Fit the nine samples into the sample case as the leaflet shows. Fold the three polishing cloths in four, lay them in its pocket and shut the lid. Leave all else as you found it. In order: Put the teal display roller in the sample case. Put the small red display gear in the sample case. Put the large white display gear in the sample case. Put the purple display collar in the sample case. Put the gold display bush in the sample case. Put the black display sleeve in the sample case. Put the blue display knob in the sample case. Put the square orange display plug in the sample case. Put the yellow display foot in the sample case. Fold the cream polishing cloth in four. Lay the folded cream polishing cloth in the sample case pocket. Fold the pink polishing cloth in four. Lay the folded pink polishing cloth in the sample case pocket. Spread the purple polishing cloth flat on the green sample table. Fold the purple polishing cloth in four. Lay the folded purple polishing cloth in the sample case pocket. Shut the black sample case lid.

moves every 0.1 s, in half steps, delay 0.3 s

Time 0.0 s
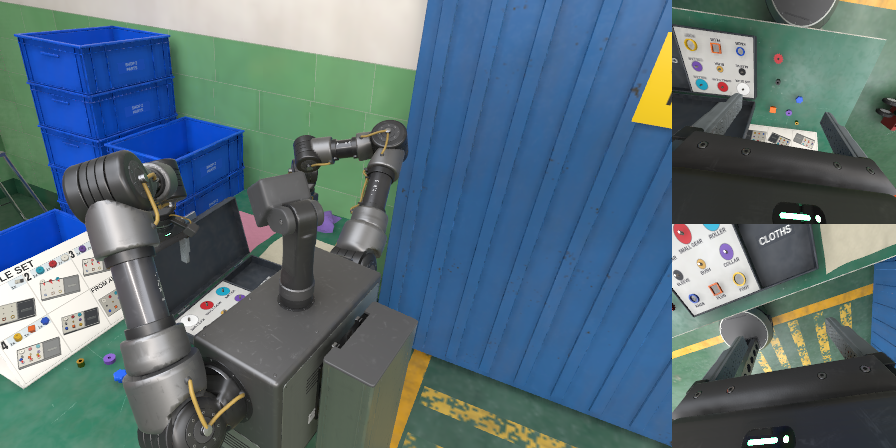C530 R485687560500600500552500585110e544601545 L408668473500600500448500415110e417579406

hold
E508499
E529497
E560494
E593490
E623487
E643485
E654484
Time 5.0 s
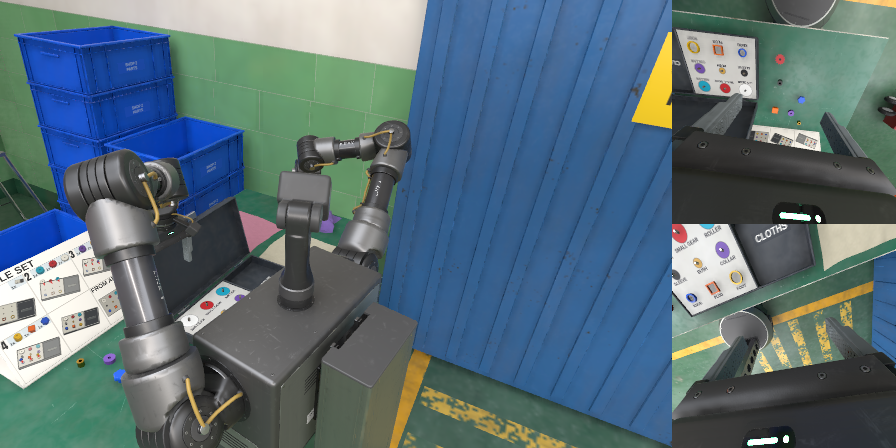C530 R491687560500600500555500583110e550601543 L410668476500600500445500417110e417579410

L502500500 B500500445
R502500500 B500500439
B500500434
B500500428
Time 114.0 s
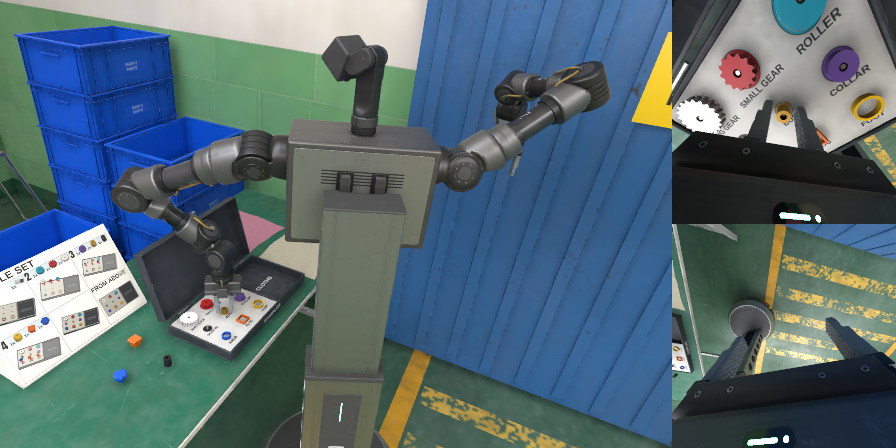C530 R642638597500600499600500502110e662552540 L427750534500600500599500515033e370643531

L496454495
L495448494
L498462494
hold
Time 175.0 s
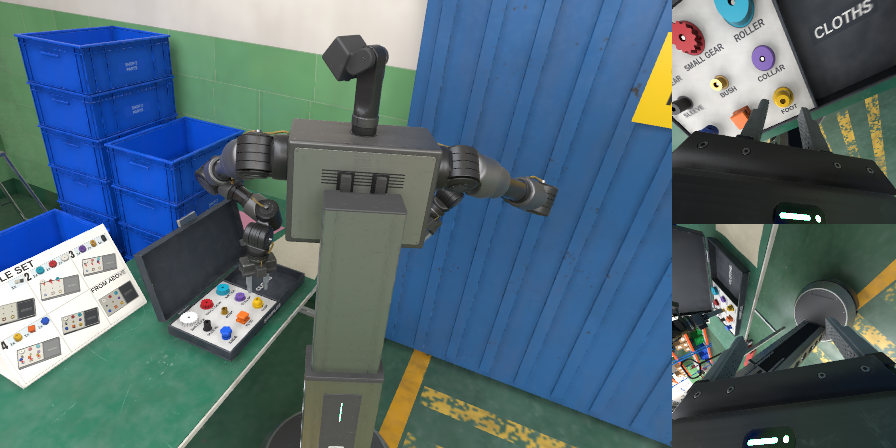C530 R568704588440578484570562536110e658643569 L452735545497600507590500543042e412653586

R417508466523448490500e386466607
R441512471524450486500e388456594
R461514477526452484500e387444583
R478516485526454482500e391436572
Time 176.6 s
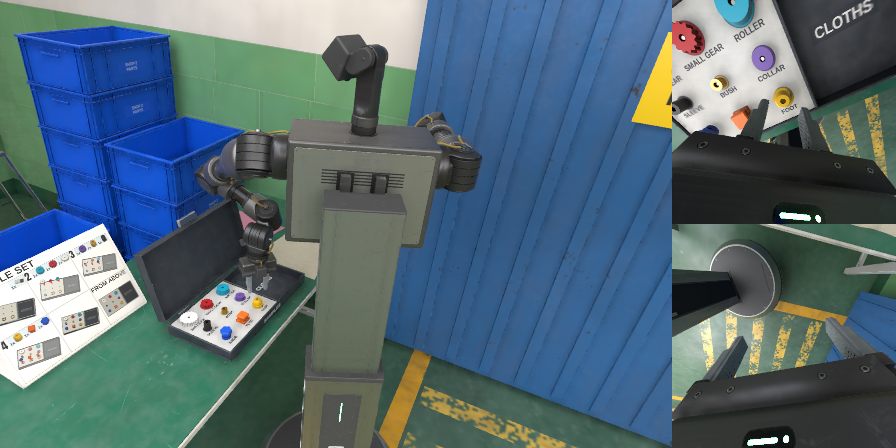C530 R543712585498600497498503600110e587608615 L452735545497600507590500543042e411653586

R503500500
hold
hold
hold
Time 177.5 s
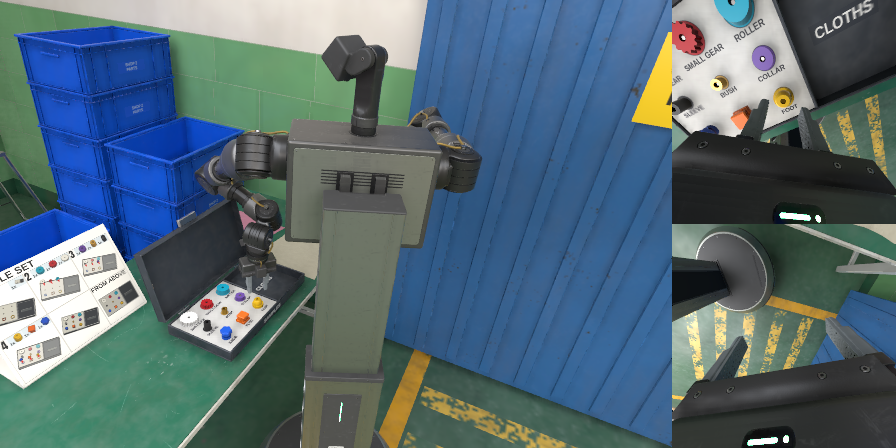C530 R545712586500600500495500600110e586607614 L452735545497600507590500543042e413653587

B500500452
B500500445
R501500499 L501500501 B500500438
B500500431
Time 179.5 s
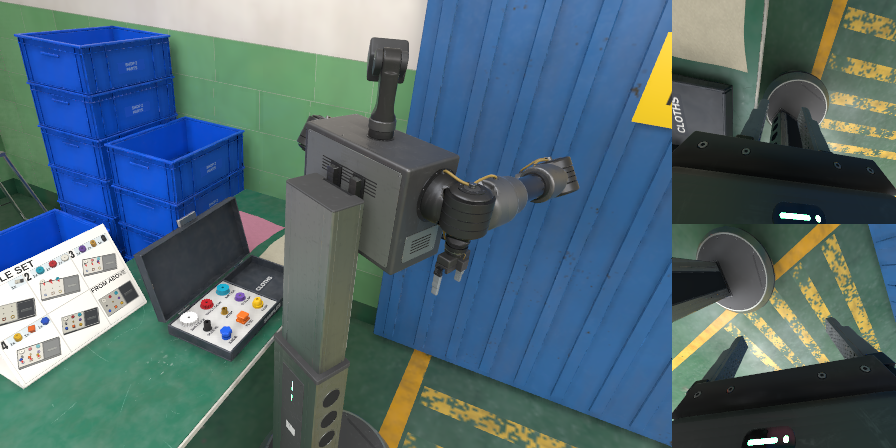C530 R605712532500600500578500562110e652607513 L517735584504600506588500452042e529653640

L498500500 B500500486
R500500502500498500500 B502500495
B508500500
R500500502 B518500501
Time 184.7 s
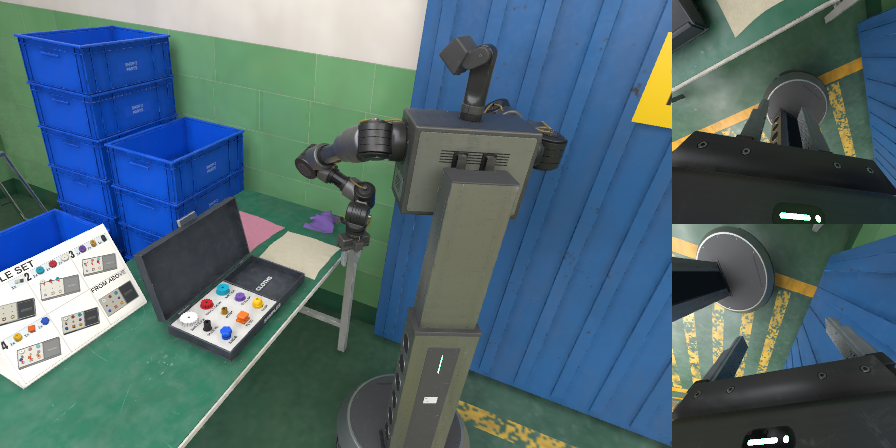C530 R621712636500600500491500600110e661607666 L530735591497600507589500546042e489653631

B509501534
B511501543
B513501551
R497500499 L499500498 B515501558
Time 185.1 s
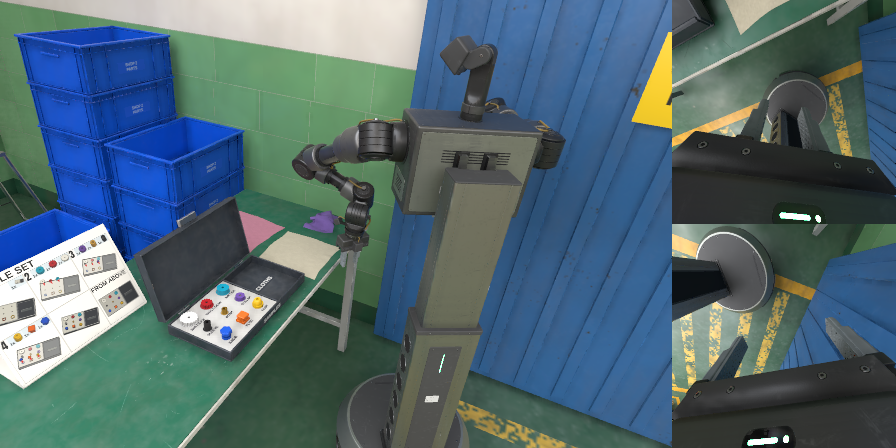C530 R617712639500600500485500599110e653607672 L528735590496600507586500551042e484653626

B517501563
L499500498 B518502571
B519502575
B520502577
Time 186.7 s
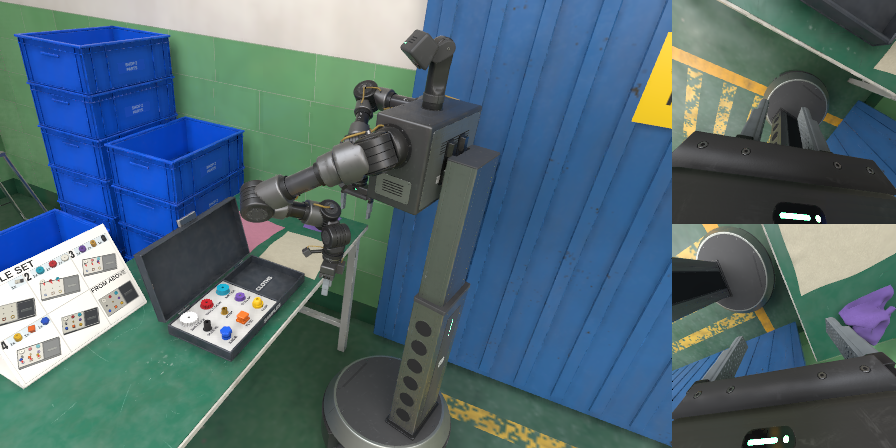C530 R531712647500600500416500555110e529607696 L509735548493600502519500598042e452653538

R504498501 B507501531
B505501523
B503501513
L499500502
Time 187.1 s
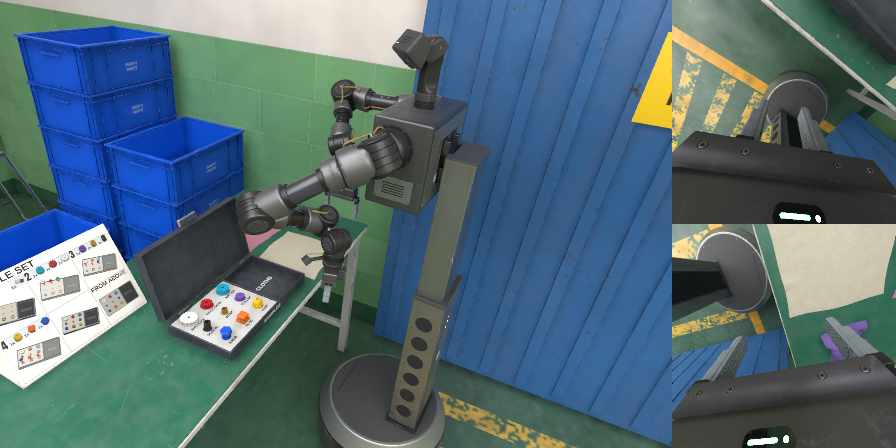C530 R518712642500600500410500544110e512607691 L509735541493600501507500600042e454653525

hold
hold
R502500501
hold
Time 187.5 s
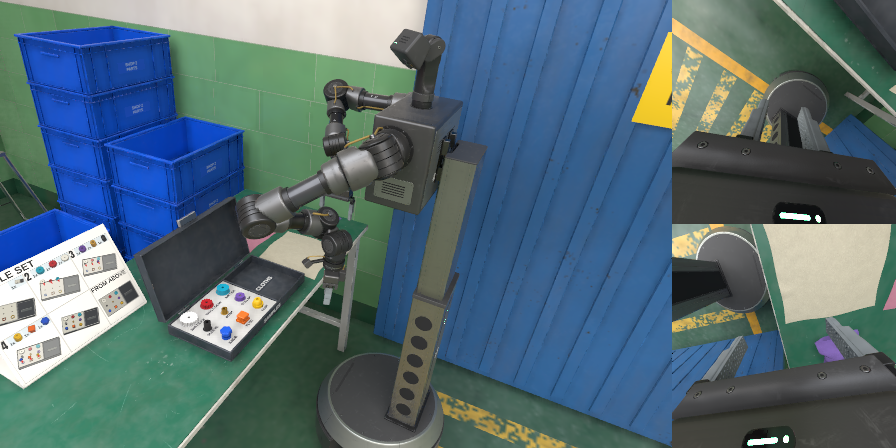C530 R516712641500600500409500541110e510607690 L509735539493600501504500600042e455653523

L500500500
hold
hold
B500500500 E498501
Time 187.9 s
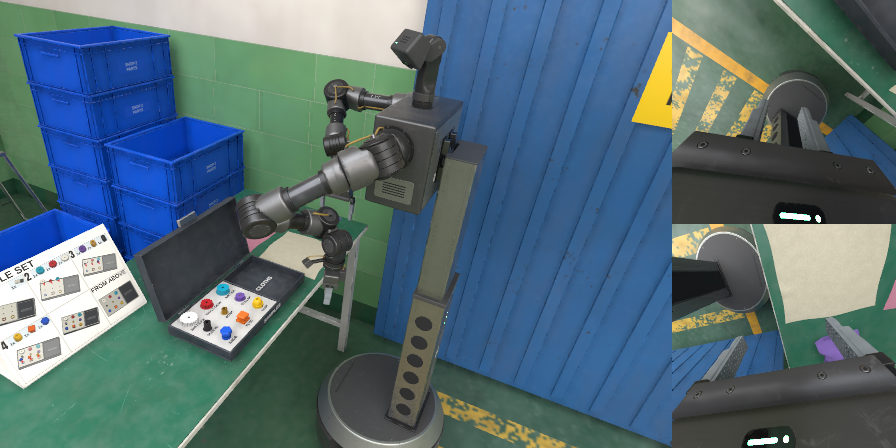C530 R516712641500600500409500541110e509607690 L510735539493600501503500600042e455653523

E483503
E455507
E420512
E389516
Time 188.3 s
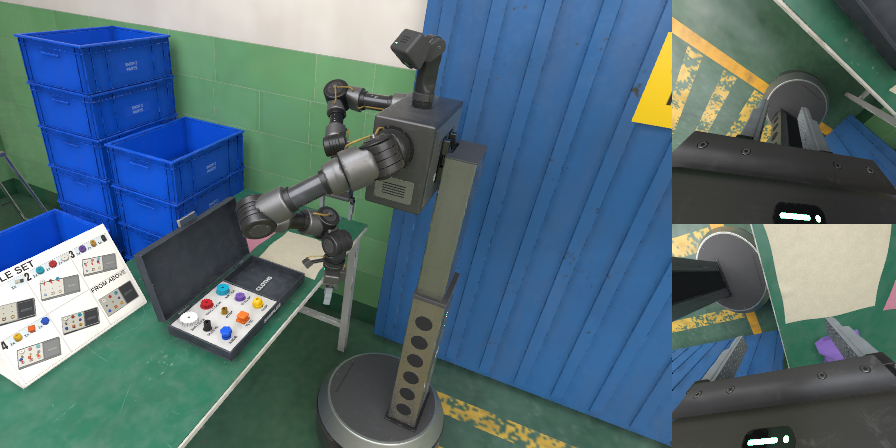C530 R516712641500600500409500541110e509607690 L510735539493600500503500600042e455653523

E370520
E363521
E373519
E398515
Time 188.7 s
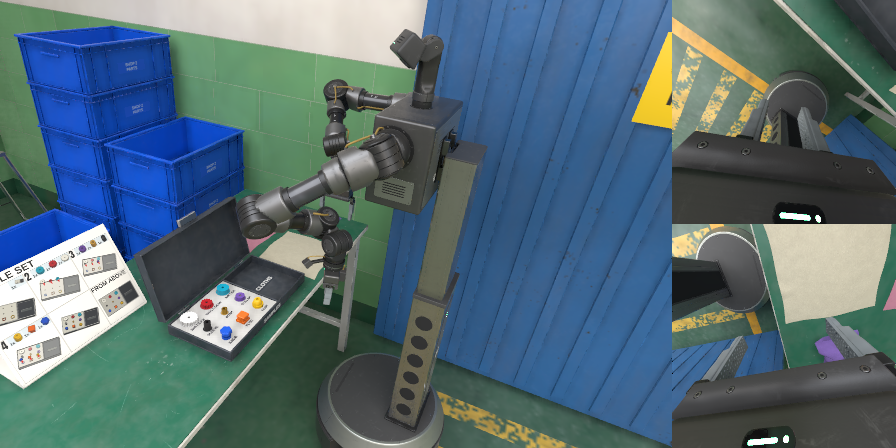C530 R516712641500600500409500541110e509607690 L510735539493600500503500600042e455653523

E435510
hold
hold
hold
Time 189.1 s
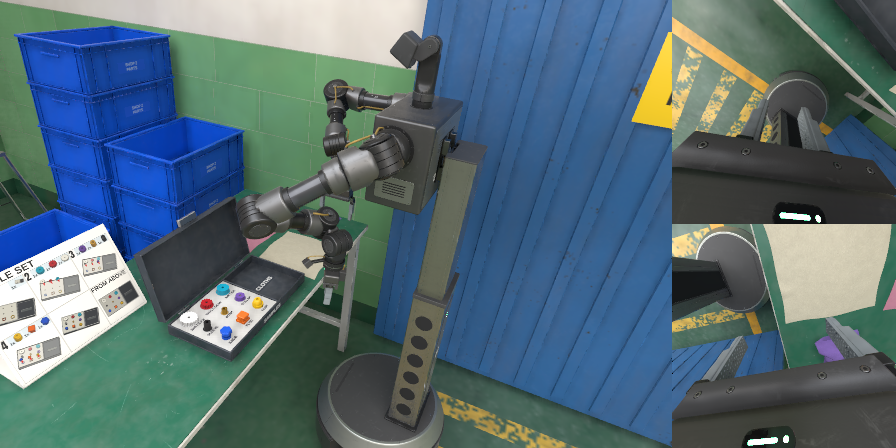C530 R516712641500600500409500541110e509607690 L510735539493600500503500600042e455653523

hold
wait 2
R489504509500500500493 L490494524499514498497
R477508520500500500487 L478490547499528498500
R469512526 L471488562498536497500
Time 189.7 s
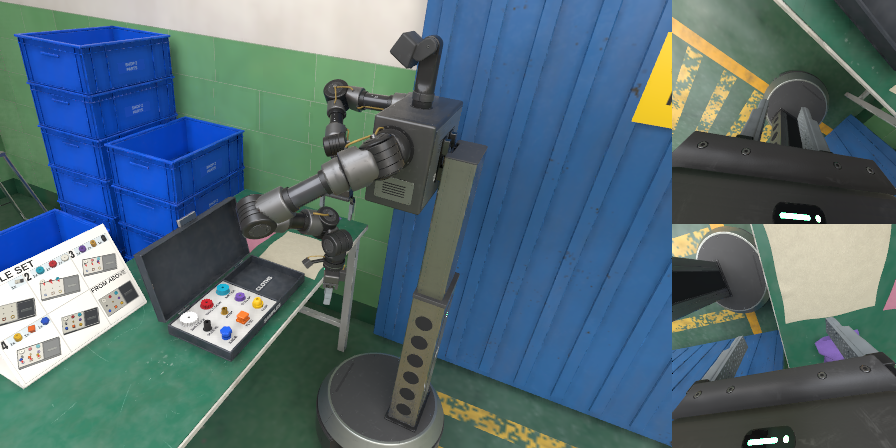C530 R516712641500600500409500541110e509607690 L510735539493600500503500600042e455653523

R470512528500500500493 L470488562498538497496
R469510526 L472486561498538497500
R470510524500500500493 L473486558500536496500
R469510522 L471486559500536496500
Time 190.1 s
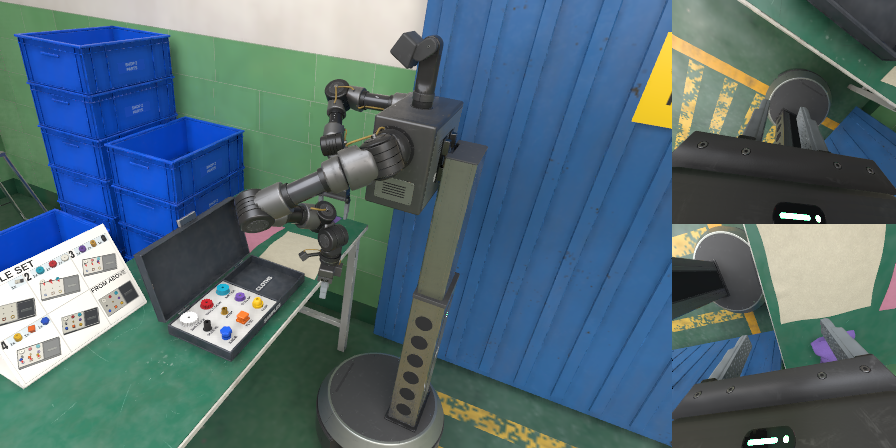C530 R511714644500600500409500541091e511608694 L505733548494600501522501598037e452648528

R470510524500500500494 L471486559499536498497
R470510524 L471486559499538498500
R471510525501502502493 L471488559498536497500
R471510525 L471488559498536497500
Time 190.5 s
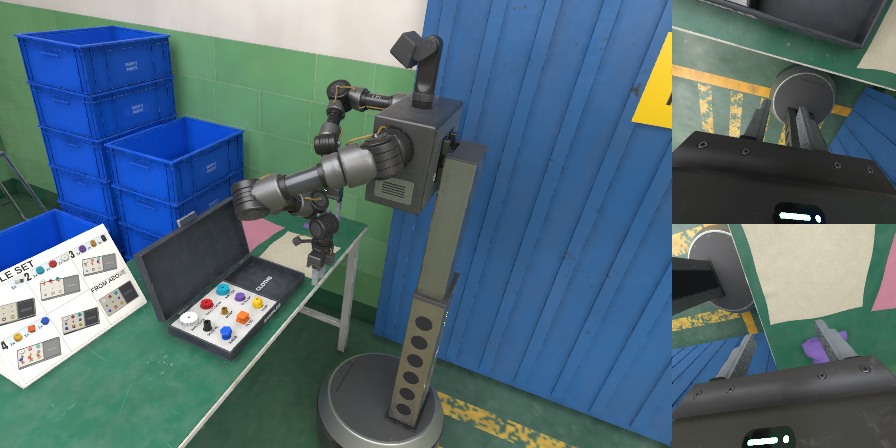C530 R505716649501600500409501541077e513609697 L500731560497600501546500589034e449642534

R470510524500500500494 L473488558499536498500
R470510524e511520517 L475492558501536497500e496476534
R470510524500500500493e515530519 L475496558501536497500
R471512525 L475500558500536500500
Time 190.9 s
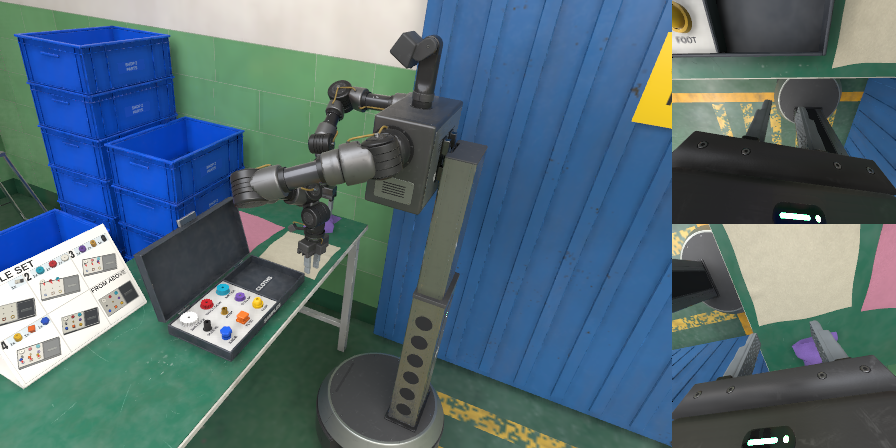C530 R499718654500600500409500541064e514610699 L494728572499600500568501574034e448637540

R471512525501500502493 L477500557500534500500
R470510524 L477500557500534500500
R470510524500500500497 L476498555500534500500
R470510519 L477500554501536502500
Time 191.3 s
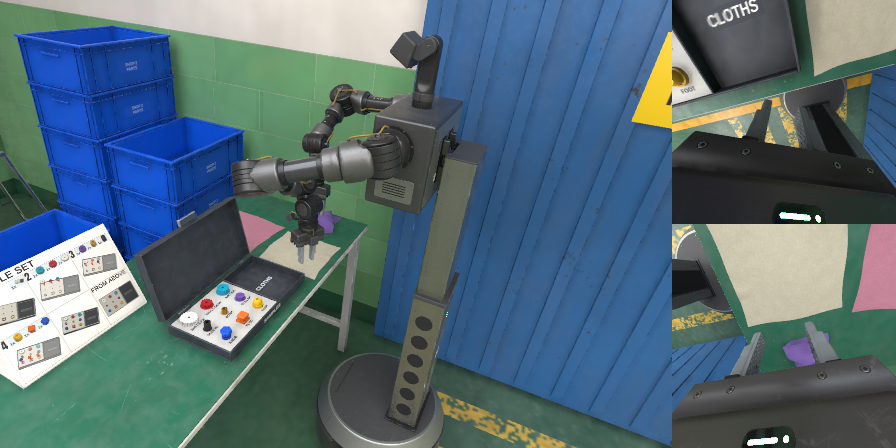C530 R494720659501600500409501541057e516614701 L489727582500600500582500557034e447634545

R472510516 L477500554501536502500
R473510513 L477500557502536499500
R473510513501502502496 L477498557502534499500
R472510511 L476498555500534500500
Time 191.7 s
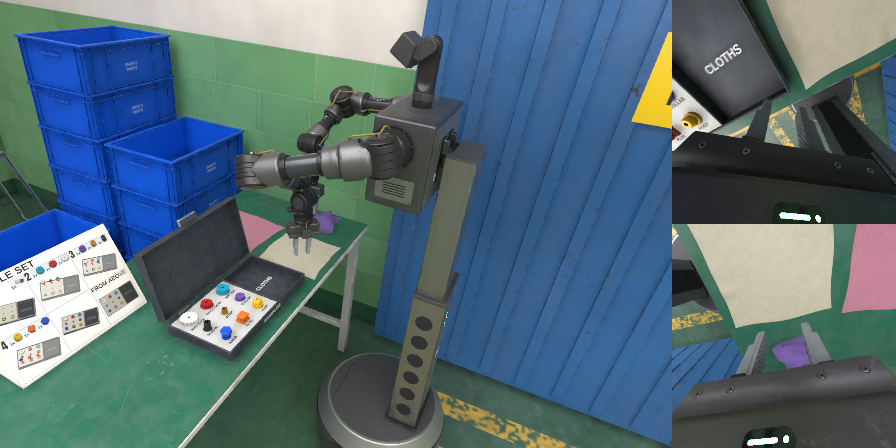C530 R487723664501600500409501541047e516615701 L484728595500600500595500532034e449632555

R472510511500500500497 L477500554500536500500
R471510514 L477500557500536500500
R471510514 L472500557501534502500
R473510513 L450502555501532502500
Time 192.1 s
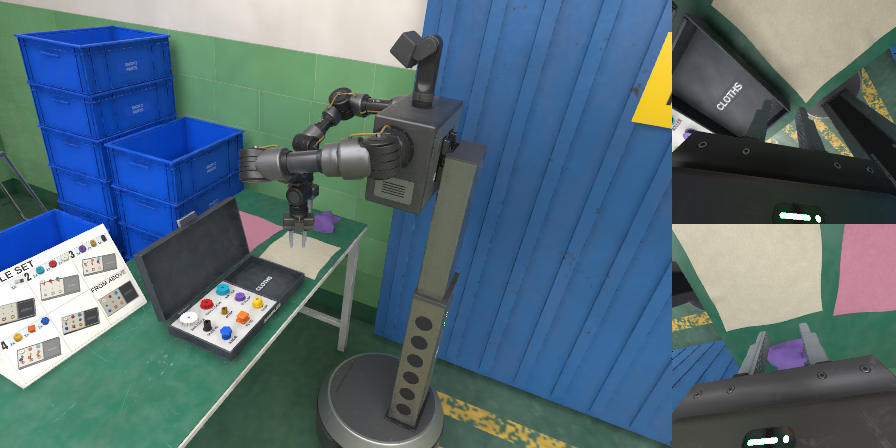C530 R481725666500600500409500542040e515617699 L479727606500600500600500508034e451629562

R473512513501500502495 L428506552500532500500
R473512513 L412508551500530500500
R470510512 L411508550500530500500
R470510512 L411506550503530501500
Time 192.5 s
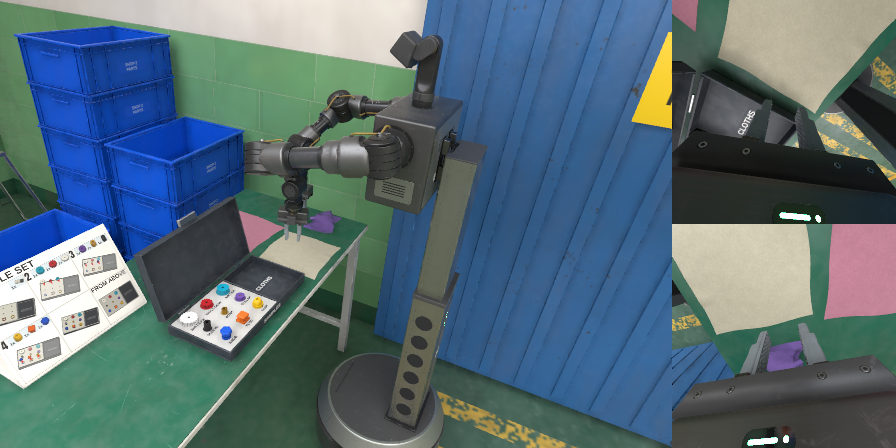C530 R475727669501600500409501541035e514619696 L471728617500600500599500484034e453627570

R473510513 L417506548503528501500
R485506506 L447504532501518502500
R494502501500500500497
hold
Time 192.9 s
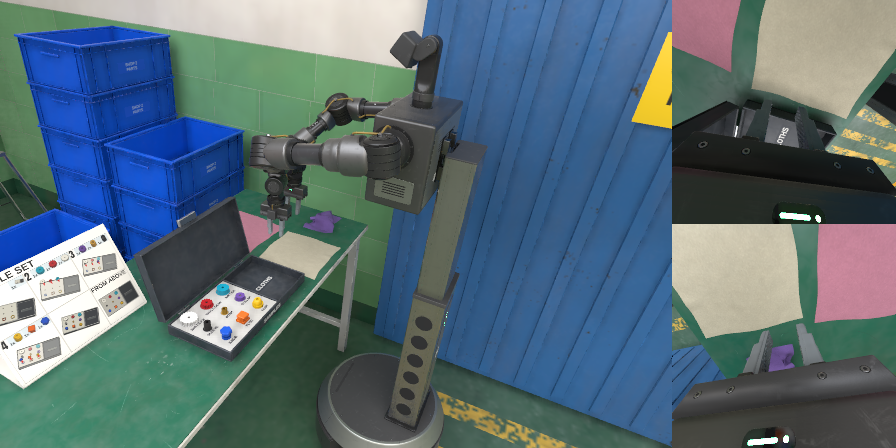C530 R470729671500600500409500541035e512622692 L453729628500600500593500464034e457626578

R502498499 L501498497
hold
L500500500
hold
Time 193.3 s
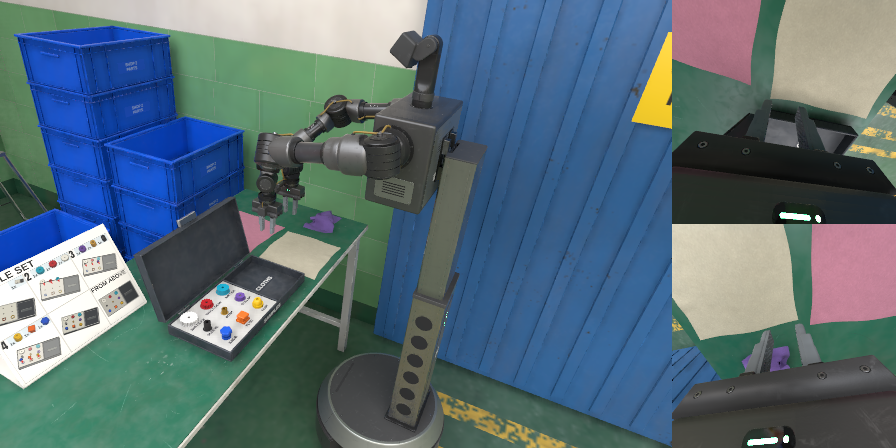C530 R468730672500600500409500541032e512622692 L449730630500600500591500459034e459626580

hold
hold
hold
R500504500 L499504498
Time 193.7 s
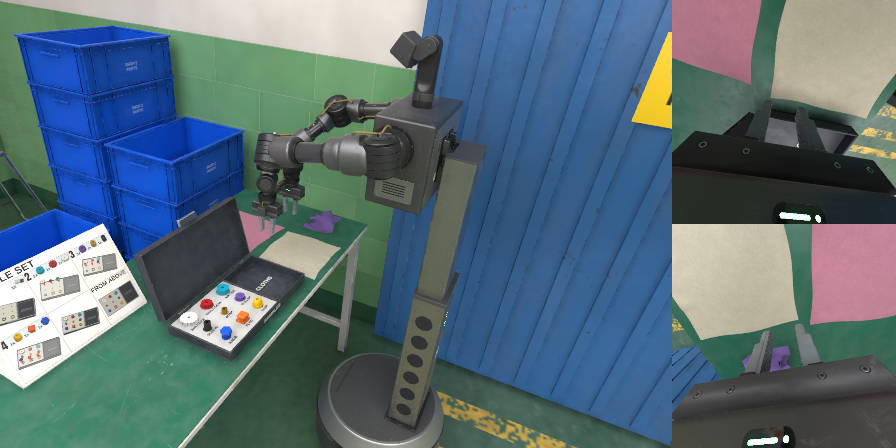C530 R468730672500600500409500541032e512622692 L449730631500600500591500459034e459626580

R500518500e497510499 L500516500e498512501
R500536500e497530499 L500534500e498530501
R500550500e500546500 L500550500e500548500
R500556500e502554499 L498556501e503554501
R500556500e501554497 L500556500e504554503
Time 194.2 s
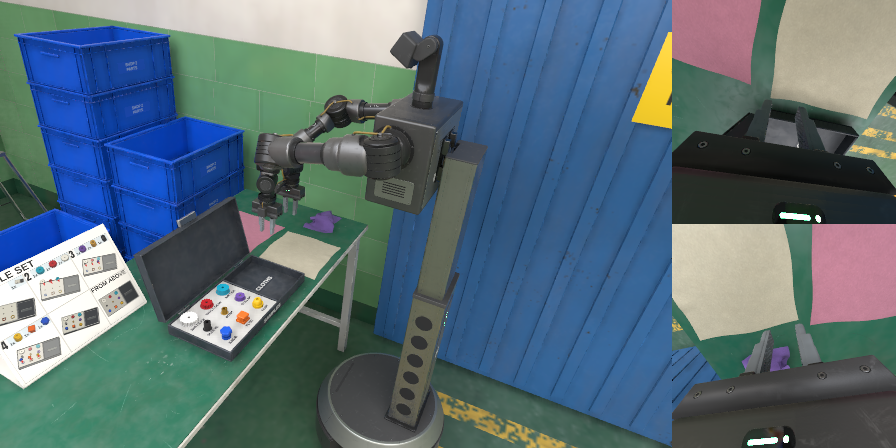C530 R468732672500600500409500541032e512625691 L449732630500600500591500459034e459629581

R500548500e500548500 L502548499e501548502
R499538498e499540503 L502538499e496540497
R499522498e500526504 L500524500e495528496
R500508500e502508503
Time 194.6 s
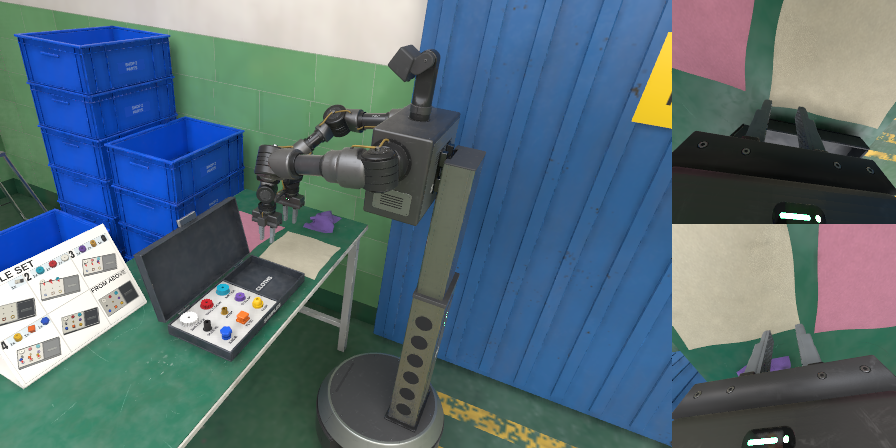C530 R468743672500600500409500541032e512635691 L449743630500600500591500459034e459639581

hold
hold
hold
hold
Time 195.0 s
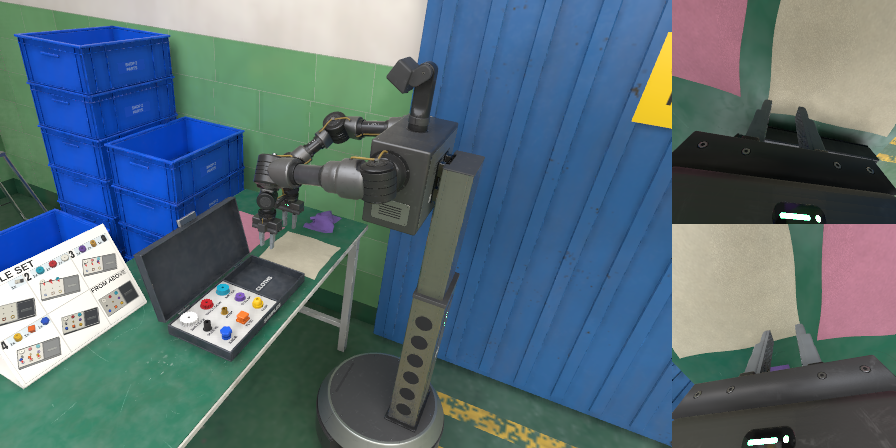C530 R468747672500600500409500541032e512638692 L449747630500600500591500459034e458643580

R499536498 L500536500
R499568498498500501500 L500568500
R501564497e507560484 L502564499
R501534502e506536494 L499534503
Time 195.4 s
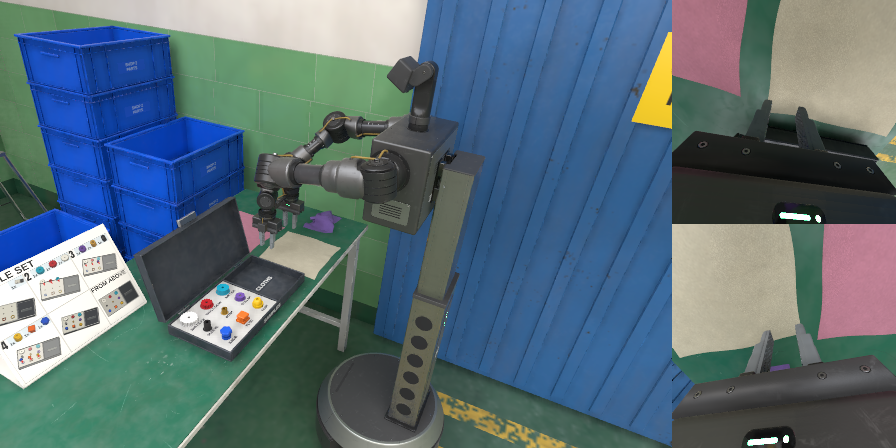C530 R468748672500600500409500541032e512640691 L449747630500600500591500459034e459644581

R501516502e503520496 L500516500
R502512499e502514495 L503512498
R499506498 L502506499
L500504500
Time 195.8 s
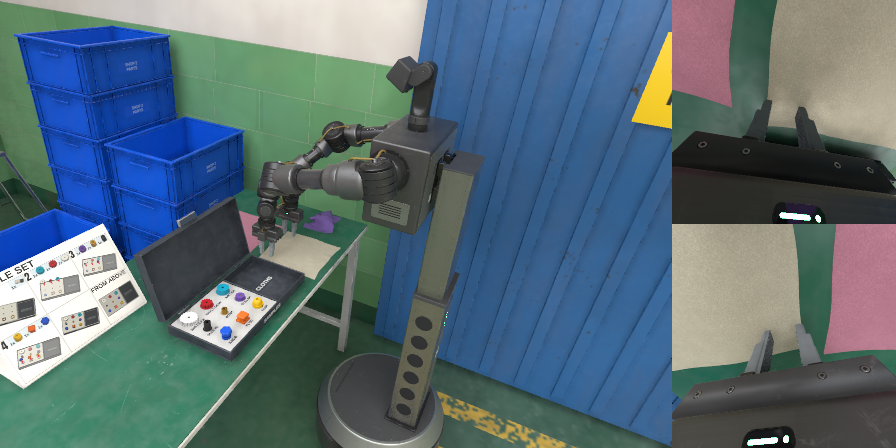C530 R468758672500600499409500541032e513649688 L449758631500600500591500459034e463652583

R500502500
hold
L502500499500500500497
L502502499
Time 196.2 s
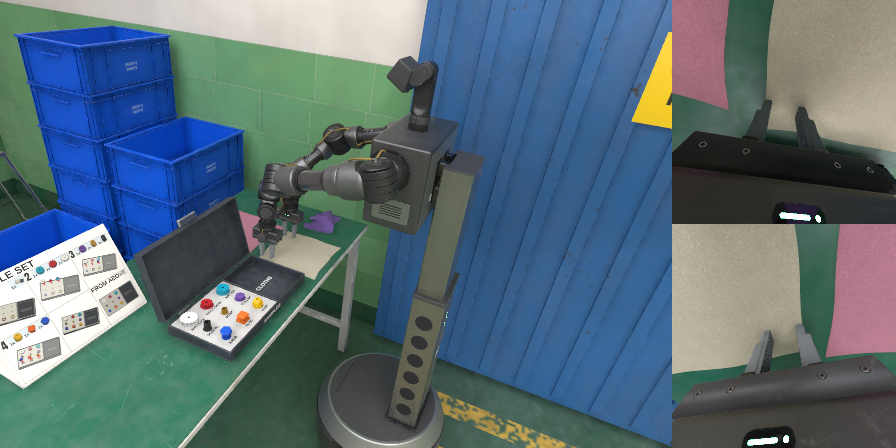C530 R468760672500600500409500541032e513650688 L449759630500600500591500459034e464652583

R500504500 L500506500
R500506500
L500506500
hold
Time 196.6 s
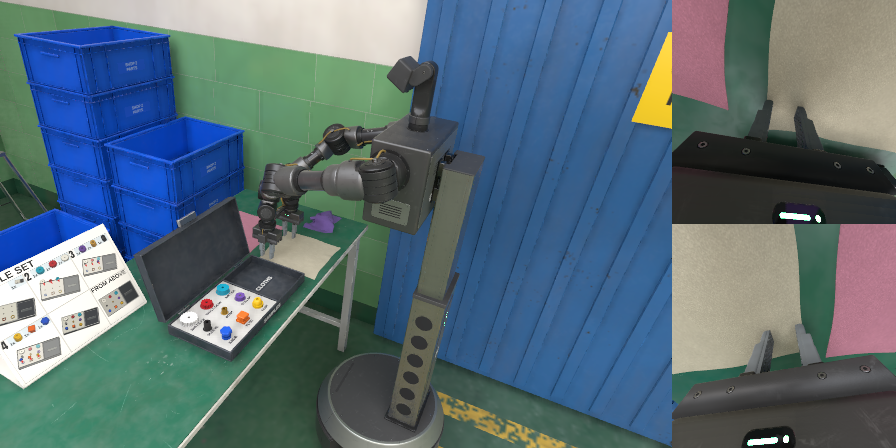C530 R468760672500600500409500541032e513650688 L449760630500600500591500459031e464652583

hold
R502504499500500500493 L502506499500500500494
R504504500500500500490 L503504498500500500490
R506504499 L505504497499502498490
R506504499500500500490 L505504497499500498490
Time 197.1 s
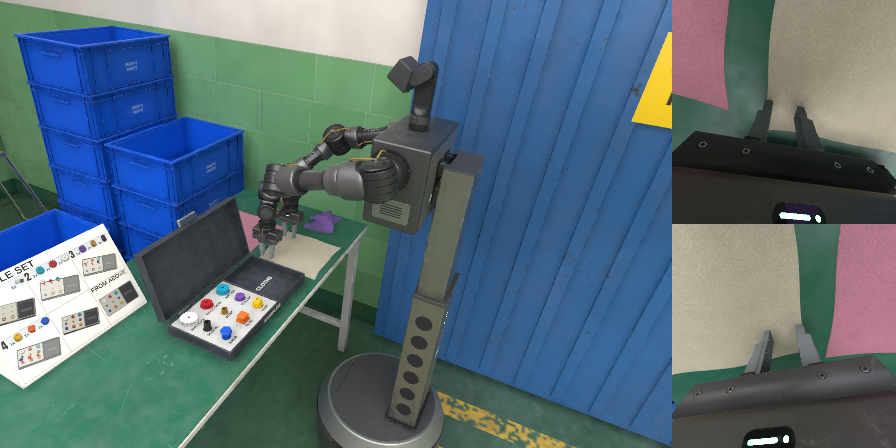C530 R468760672500600500409500541032e513650688 L449760630500600500591500459031e464653584

R505504497 L505504497500500500500
R506504499500500500496 L505504497500500500497
R506504499 L505504497
R506504499499500498496 L505504497500500500496
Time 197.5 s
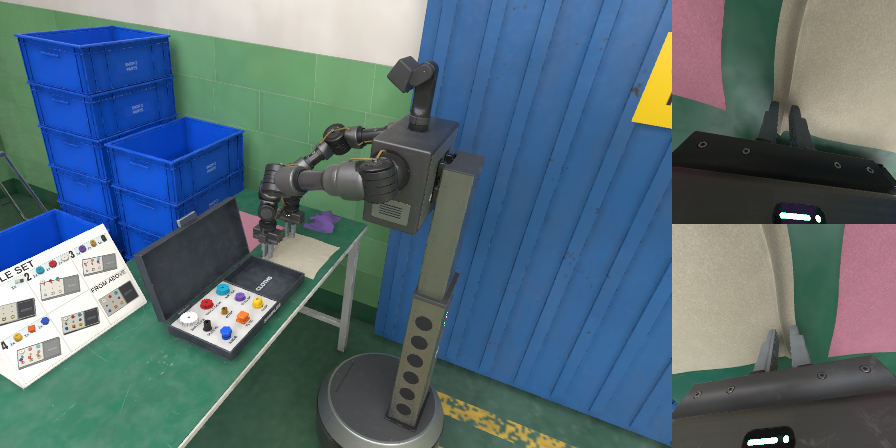C530 R469760671499600500409500541016e513650689 L450760630500600500591500459016e463652583

R505504497 L505504497
R505504497500500500497 L505504497499500498497
R505504497 L505504497
R506504499 L505504497
